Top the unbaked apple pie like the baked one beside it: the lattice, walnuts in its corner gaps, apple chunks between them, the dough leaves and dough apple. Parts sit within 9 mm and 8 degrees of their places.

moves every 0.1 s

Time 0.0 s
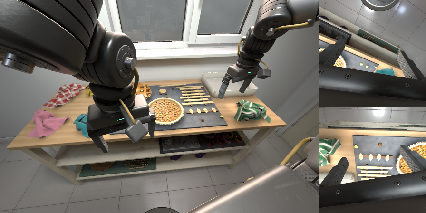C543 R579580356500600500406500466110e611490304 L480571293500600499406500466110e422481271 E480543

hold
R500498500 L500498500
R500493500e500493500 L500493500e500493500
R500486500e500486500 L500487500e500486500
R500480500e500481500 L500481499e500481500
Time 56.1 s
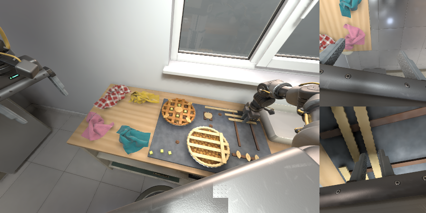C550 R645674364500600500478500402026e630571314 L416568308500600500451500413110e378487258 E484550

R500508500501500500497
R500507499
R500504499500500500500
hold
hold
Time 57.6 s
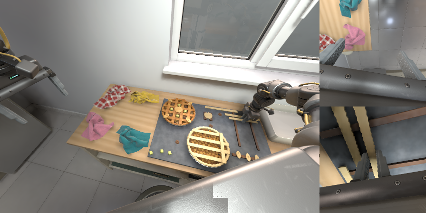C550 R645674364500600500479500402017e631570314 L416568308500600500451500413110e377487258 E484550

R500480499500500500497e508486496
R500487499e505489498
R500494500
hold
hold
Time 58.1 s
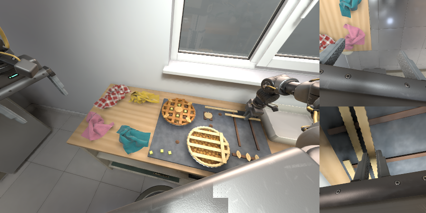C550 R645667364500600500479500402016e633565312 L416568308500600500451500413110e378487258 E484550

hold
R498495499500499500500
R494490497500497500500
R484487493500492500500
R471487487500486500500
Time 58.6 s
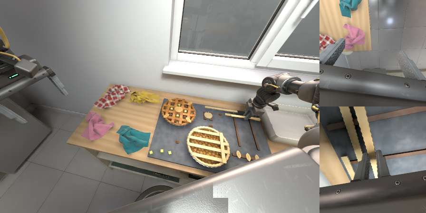C550 R642664363500600500484500401016e635563310 L416568308500600500451500413110e378487258 E484550

R458490481500480500500
R448495477500475500500
R443498476500473500500
R441499475499472501500
R441500475499472501500e496498506
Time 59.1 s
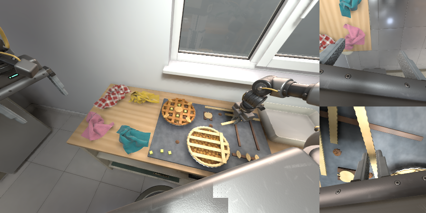C550 R616661351500600500527500404016e639560305 L416568308500600500451500413110e378487258 E484550

R441501474500471501500
R442500474500471500500
R441500474499472500500
R441500475499472500500
R442500475500472501500
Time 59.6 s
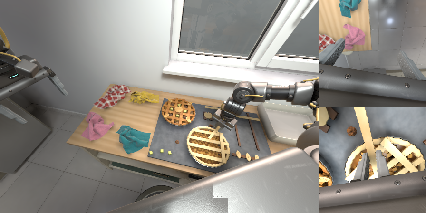C550 R584661338500600500572500430016e632563315 L416568308500600500451500413110e378487258 E484550

R442500474500472501500e466509531
R442501474500472500500e459510535
R447503477500474500500e455512533
R455507480499478500500
R471512487499486500500
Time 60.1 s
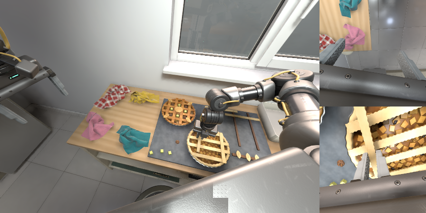C550 R557663326500600500596500471016e612569331 L416568308500600500451500413110e378487258 E484550

R486515494500493500500
R496513498
R500510499
R500506500
R499504500500500500510
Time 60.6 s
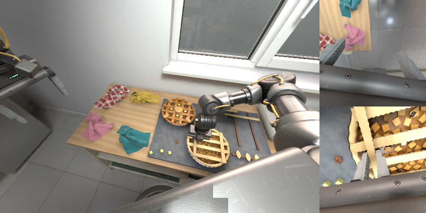C550 R553669325500600500597500477016e607574332 L416568308500600500451500413110e377487258 E484550

hold
hold
hold
hold
hold
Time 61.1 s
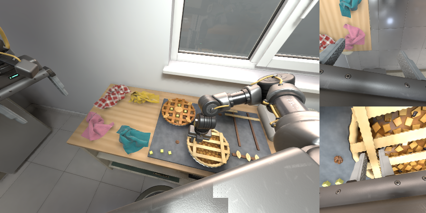C550 R552669325500600500597500477026e607574332 L416568308500600500451500413110e377487258 E484550

R500500500
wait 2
R500495500
R502490501500501500500
R509485505500504500500
R519482510500509500500
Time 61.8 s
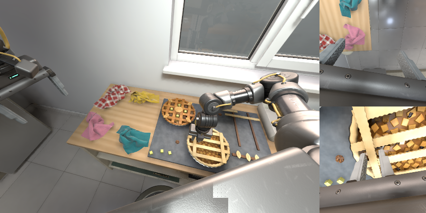C550 R554666325500600500597500475026e609572332 L416568308500600500451500413110e378487258 E484550

R533485518500517500500
R546492524500524501500
R554497529500527501500
R556499530500527500500e534486472
R555500530500528500500
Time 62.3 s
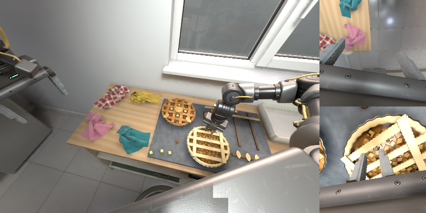C550 R577661338499600500579500439026e627564319 L416568308500600500451500413110e377487258 E484550

R554500530500528500500
R554499530500528499500
R554500530500528499500
R555500530500528500500
R555500530500528500500
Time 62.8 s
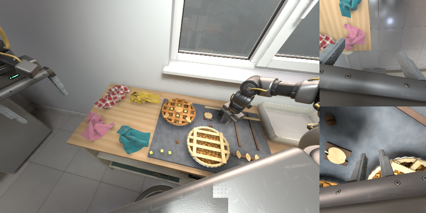C550 R606662353499600500538500408026e635561310 L416568308500600500451500413110e377487258 E484550

R555500530500528499500
R553500530501527499500e494500508
R551501529501526499500
R547502527500524500500
R537506521500519500500
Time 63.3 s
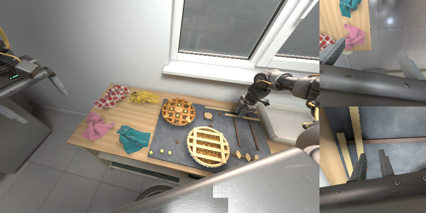C550 R634662368499600500491500400026e631563315 L416568308500600500451500413110e377487258 E484550

R527508516500514499500
R515509509500508499500
R506508504
R502504502501501499500
hold
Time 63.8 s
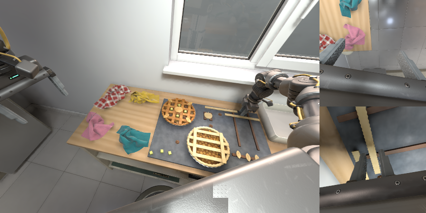C550 R642666373500600500477500403026e624568321 L416568308500600500451500413110e378487258 E484550

hold
hold
R505501499
R510503499
R514512499
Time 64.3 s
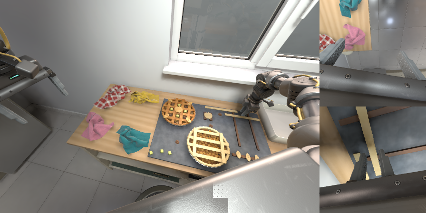C550 R644666373500600500476500403026e624569321 L416568308500600500451500413110e378487258 E484550

R514521499
R509522500500499500500
R504518500
R501513500
R500509499500500500497
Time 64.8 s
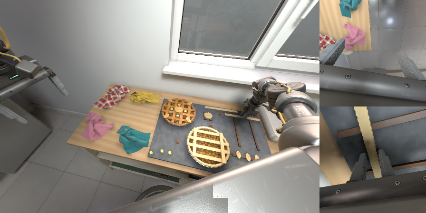C550 R648676372500600500477500403026e615579325 L416568308500600500451500413110e377487258 E484550

R500505500
R501503500
hold
hold
hold
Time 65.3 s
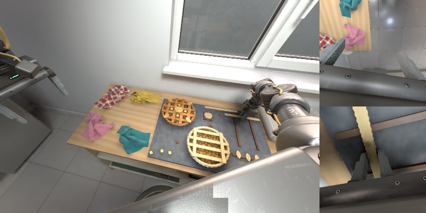C550 R648678372500600500477500403023e613581326 L416568308500600500451500413110e377487258 E484550

R500500500500501500497
Re504497499
R500500500500500500497e504497499
Re503498498
R499498500
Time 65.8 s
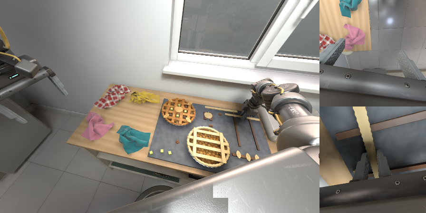C550 R648677372500600500477500403018e614580326 L416568308500600500451500413110e378487258 E484550

R499496499500500500497
R500490499
R501481500
R500477500
R500480499500500500497
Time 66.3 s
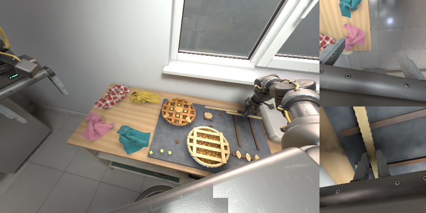C550 R648671372500600500477500403017e619573324 L416568308500600500451500413110e378487258 E484550

R500487499
R499494500
hold
hold
R500499500
